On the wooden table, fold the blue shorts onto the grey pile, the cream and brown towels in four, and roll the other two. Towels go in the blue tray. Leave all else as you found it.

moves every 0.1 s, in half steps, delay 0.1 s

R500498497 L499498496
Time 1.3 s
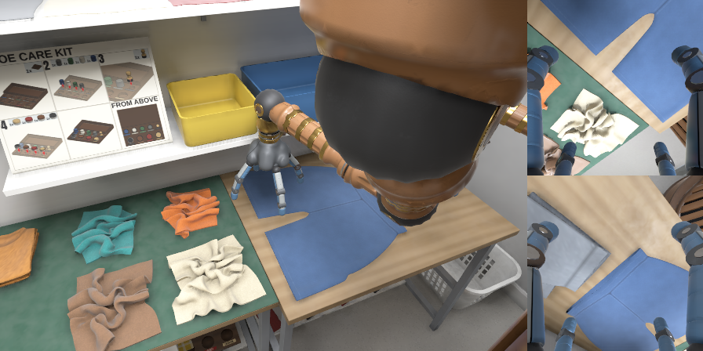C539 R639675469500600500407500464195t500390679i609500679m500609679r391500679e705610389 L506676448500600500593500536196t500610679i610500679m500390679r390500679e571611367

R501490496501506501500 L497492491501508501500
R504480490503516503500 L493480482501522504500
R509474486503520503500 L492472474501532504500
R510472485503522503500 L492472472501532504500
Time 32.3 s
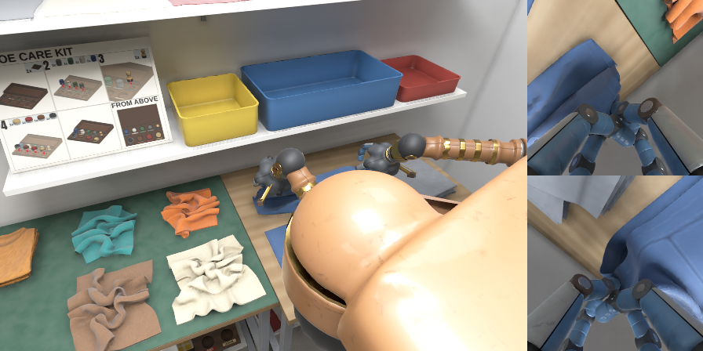C539 R599701505478578559407500464000t500496675i480500642m498515679r458500679e711632426 L505697478477577559406499465000t500505676i480500642m498486678r473500679e570687355

R507486476 L510464465
R509484477 L510464465e514496497
R509484477 L510466465e517494497
R509486477 L513466465
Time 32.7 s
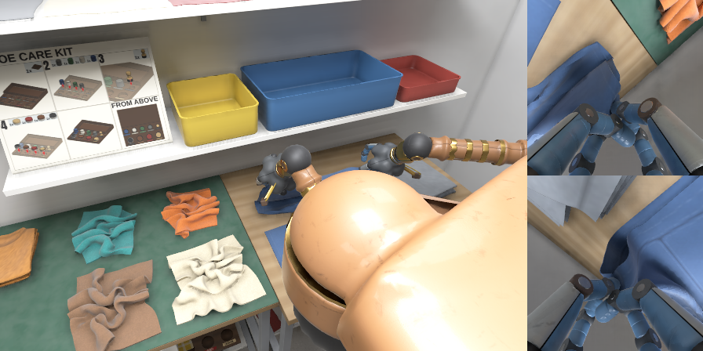C539 R601699500478578559407500464000t500496675i480500642m498515679r458500679e714631424 L508689471477577559406500465000t500505676i480500642m498485678r473500679e572687352

R506486477 L512466466
R507484479 L512466466
R507484476 L510466465
R507486476 L510468465
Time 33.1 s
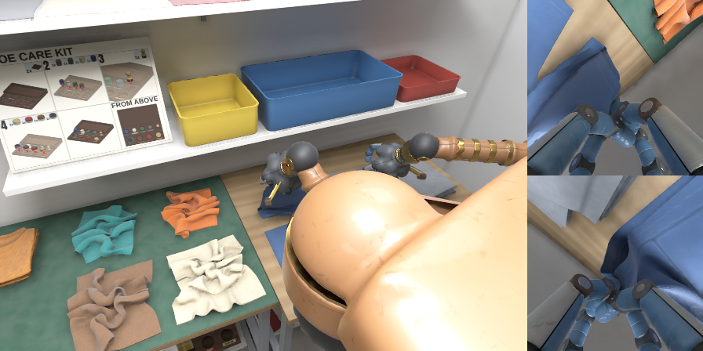C539 R603696496478578559407500464000t500496675i480500642m498515679r458500679e717630422 L511682464477577559406500465000t500505676i480500642m498485678r473500679e573687350

R509490475 L512476461496500499500e514494497
R510494473 L513488456494500497500e514496495
R510496473 L515492455494500497500e510500490
R510494473 L515492455492500497500
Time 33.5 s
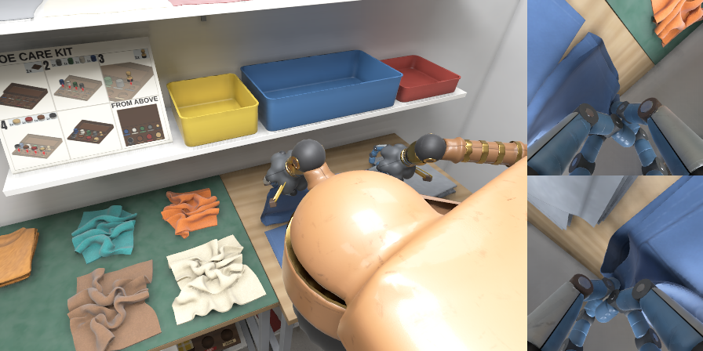C539 R606694491478578559407500464000t500496675i480500642m498515679r458500679e720629419 L514677455478579558406500465000t500505676i480500642m498485679r473500679e575687348

R509494472 L515494455492498497500
R509496472e513494487 L515494455492498497500
R509496472e514494486 L515492455492500497500
R510496476e513498485 L515494458
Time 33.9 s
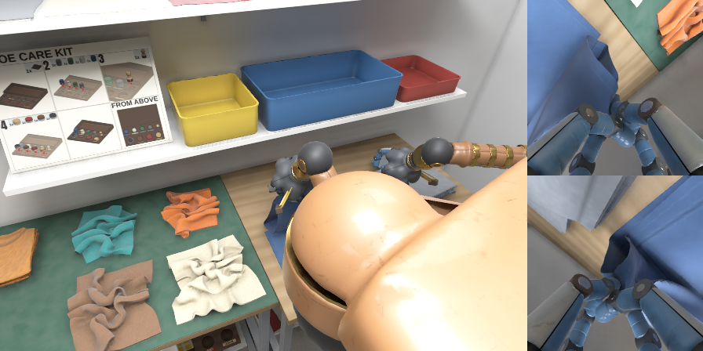C539 R608693485478578559407500464000t500496675i480500642m498515679r458500679e723629415 L518676445479582554407500464000t500505676i480500642m498485679r473500679e576689344

R504496484e509500492 L507496473496500499500
Re500500500 L500498489
hold
hold
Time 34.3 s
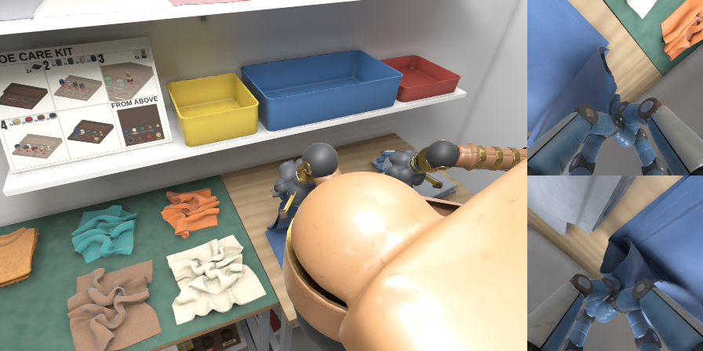C539 R609693482478578559407500464000t500496675i480500642m498515679r458500679e725629413 L520675439480583551407500464000t500505676i480500642m498485679r473500679e577689343

R500498497
hold
hold
hold
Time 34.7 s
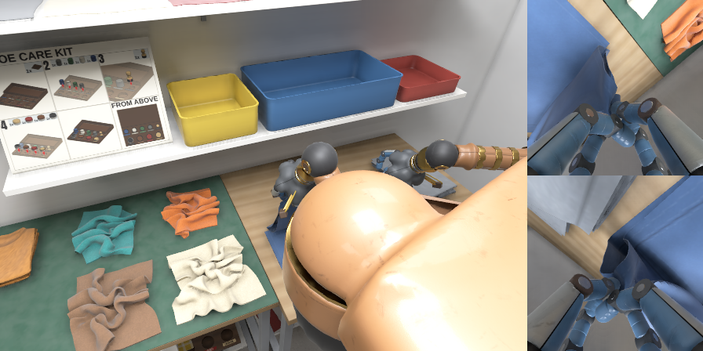C539 R610693482478578559407500464000t500496675i480500642m498515679r458500679e725629413 L520675440480584551407500464000t500505676i480500642m498485679r473500679e577689343

hold
hold
hold
hold
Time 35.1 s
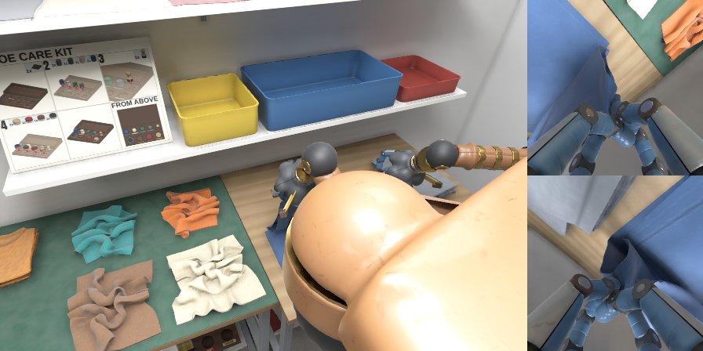C539 R610693482478578559407500464000t500496675i480500642m498515679r458500679e725629413 L520675440480584551407500464000t500505676i480500642m498485679r473500679e577689343

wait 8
R502502487501500501500 L504510482503500500500
R506508477504500501500 L512520466504500501500
R507510473504500501500 L513522459504500501500e470536435
R506508475504500501500 L512522461504500501500e465534436
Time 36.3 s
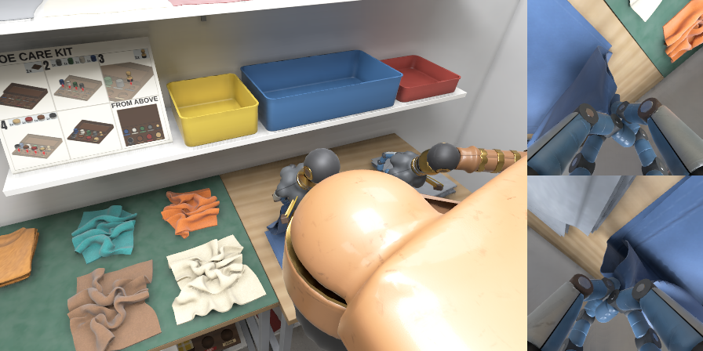C539 R610694480477577560407500464000t500496675i480500642m498515679r458500679e726630411 L522678437480583552407500464000t500505676i480500642m498485679r473500679e574693336

R506510477504500501500 L512526463504502501500e454536436
R505510479 L510524465504500501500
R504508482503500500500 L507518470503500500500e438528454
R503504486 L505512479e440520472
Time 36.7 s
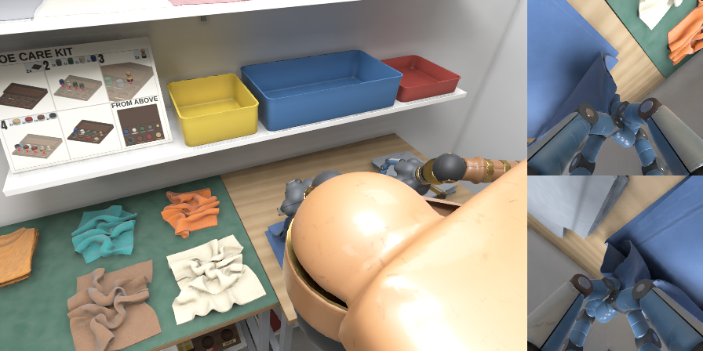C539 R612697475476575562407500464000t500496675i480500642m498515679r458500679e728634405 L525683429478580556407500464000t500505676i480500642m498485679r473500679e562701320

R500502489 L503508486500500500500e427518485
R502502490 L504506487501500499500e398520490
R503504489501500501500 L504510482e376518493
R502502487 L503512477500502500500
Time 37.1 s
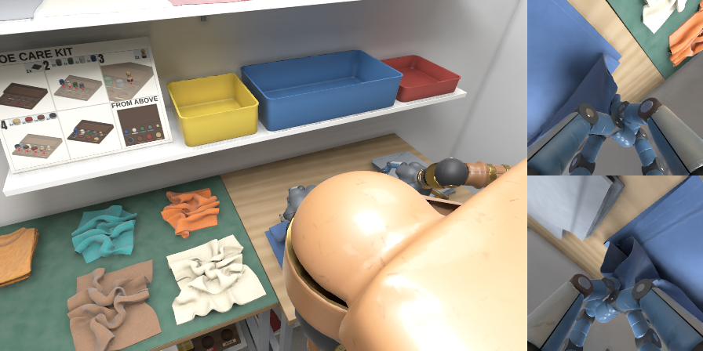C539 R613698473476574562407500464000t500496675i480500642m498515679r458500679e729635403 L526685426478579557407500464000t500505676i480500642m498485679r473500679e542706315

R503502486503500500500 L505514476501502501500
R504506484 L509516475503502500500
R506508483503502500500 L507518470503500500500e407490482
R506508480504502501500 L509522466503500500500e430490471
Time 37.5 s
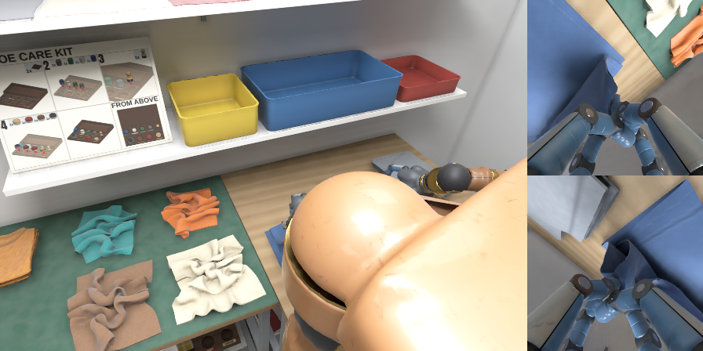C539 R613699470476573564407500464000t500496675i480500642m498515679r458500679e731637400 L528688421477577559407499464000t500505676i480500642m498485679r473500679e513707313

R507510476 L510526465e444490465
R506516477 L509530466e459492464
R505520479 L509532469e471494464
R505520479 L510534470e478494463
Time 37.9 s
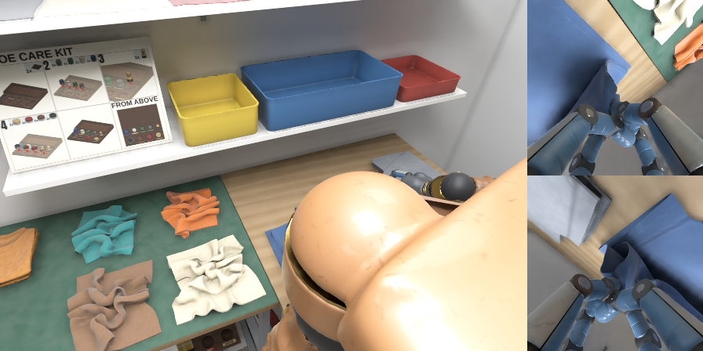C539 R615702466476572565406500465000t500496675i480500642m498515679r458500679e732640394 L530694414476576561407499464000t500505676i480500642m498485679r473500679e499704305

R505520479 L510532470e481496463
R506520477 L509532469e485496462
R507520479 L509532469e483494463
R506520480 L507532470
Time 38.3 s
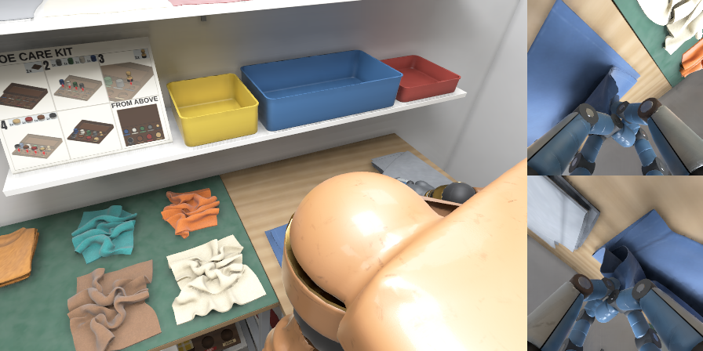C539 R616707462476572565406500465000t500496675i480500642m498515679r458500679e733642390 L532701408477576560407500464000t500505676i480500642m498485679r473500679e493702297

R505520479 L509532472
R505520479 L509532472
R506520480 L509532472
R504518482 L509530475
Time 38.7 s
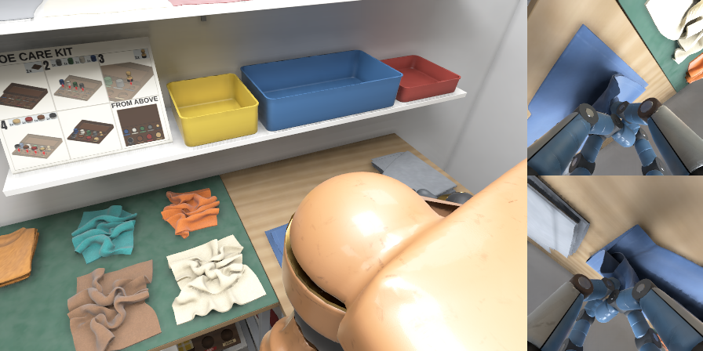C539 R618712458476572565406500465000t500496675i480500642m498515679r458500679e734645385 L535709402476576560407499464000t500505676i480500642m498485679r473500679e487699291

R503516483 L506526477
R504516484 L505526479
R504516484 L506526477
R503516483e504496499 L506528477
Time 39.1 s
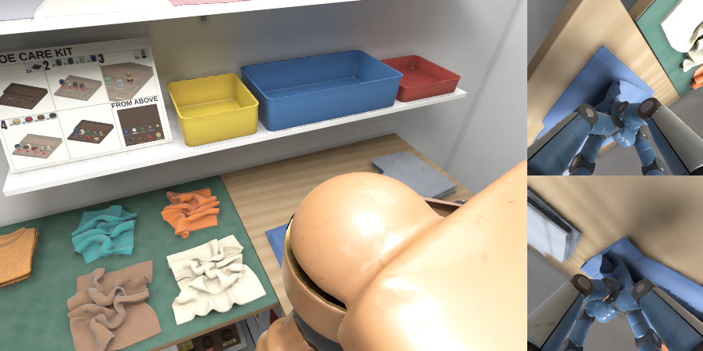C539 R619716454476572565406500465000t500496675i480500642m498515679r458500679e734646382 L536715398476576560407499464000t500505676i480500642m498485679r473500679e482697287

R502512484e506488509 L503522483
Re503492506 L502508493
R500500497 L501500496
hold
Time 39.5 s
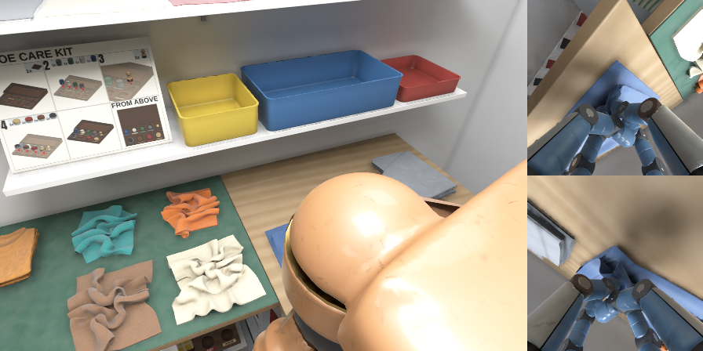C539 R620719452475572565406500465000t500496675i480500642m498515679r458500679e735645381 L538720395476576560407499464000t500505676i480500642m498485679r473500679e480695286

hold
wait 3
L497500497
R500500497 L494502494
R499504496 L490504490
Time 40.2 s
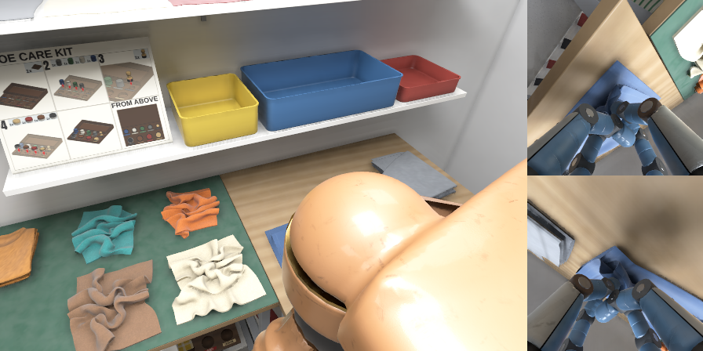C539 R620719452476572565406500465000t500496675i480500642m498515679r458500679e735645382 L537720394477577560407500464000t500505676i480500642m498485679r473500679e480695286

R496504496 L487504487e477490494
R496502496 L487504490
R499502496 L492504494
R500500497
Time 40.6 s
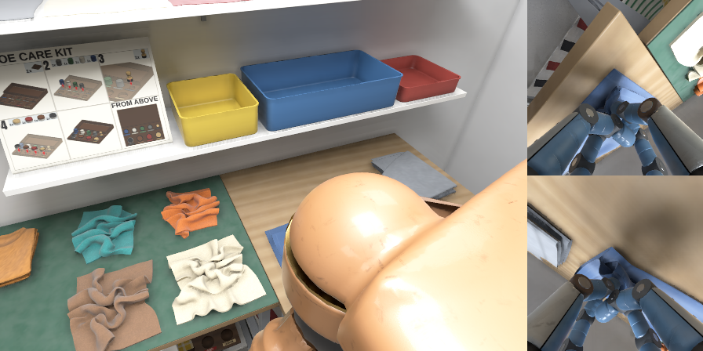C539 R619720451476572565406500465000t500496675i480500642m498516679r458500679e735646381 L535721393477577560407500464000t500505676i480500642m498485679r473500679e476693284

L499498496
hold
Lt500505501m502500498
Lt500510500m502493500
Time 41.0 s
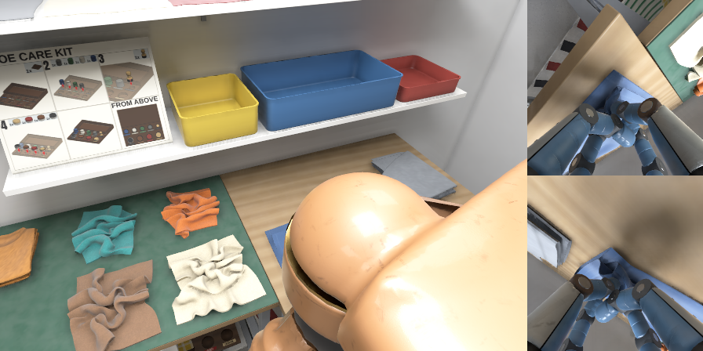C539 R619721451475572565406500465000t500496675i480500642m498516679r458500679e735646381 L535721392477577560407500464000t500505676i480500642m498485679r473500679e476693284

hold
Lt500511500m500493500
Lt500511500m500493500
Lt500512500m500493500
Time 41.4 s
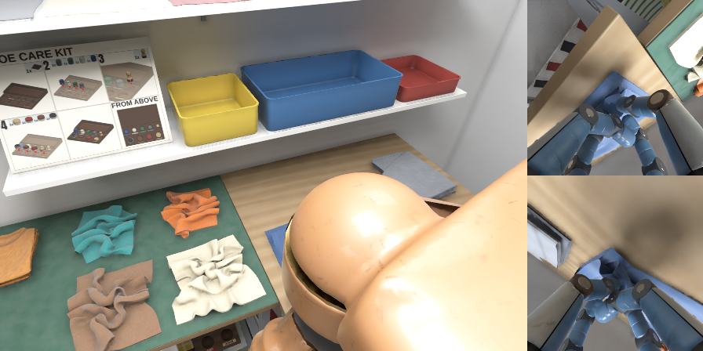C539 R619721451476572565406500465000t500496675i480500642m498515679r458500679e735646381 L535721392477577560407499464019t500518676i480500642m500479678r473500679e476693284

Lt500514502m500493500
Lt500517503m500493499
Lt500515503m500492500
Lm500491501
